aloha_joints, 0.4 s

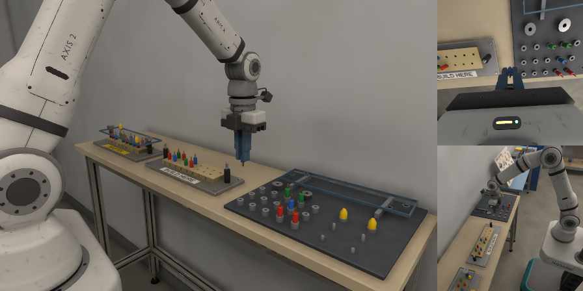R joints -6 23 108 0 49 -2, 554 52 112, 0 -1 -100, 14 -99 1, 11. Torso joints 506. Base. Camera 48 -515 373, 58 76 -29, 80 -61 -1
[-0.108, 0.403, 1.882, -0.008, 0.856, -0.030, 0.10, 0.506, 0.000, 0.000, 0.000]

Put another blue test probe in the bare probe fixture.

[-0.307, 0.447, 1.811, -0.001, 0.881, 0.164, 0.00, 0.506, 0.000, 0.000, 0.000]
